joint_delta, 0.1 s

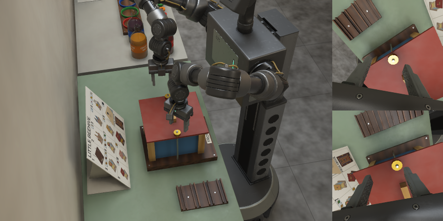R joints 121 15 -103 129 -67 20 133, 384 -100 1067, 0 0 -100, -94 33 0, 62. L joints 131 21 -122 127 -55 21 -138, 418 163 1067, 0 0 -100, 51 -86 0, 63. Torso joints 749. Base. Camera 868 1213 2382, -24 -64 -73, -92 38 -3

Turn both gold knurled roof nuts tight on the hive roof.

R508532486476487513356505 L514539488501483510543505 B500500500
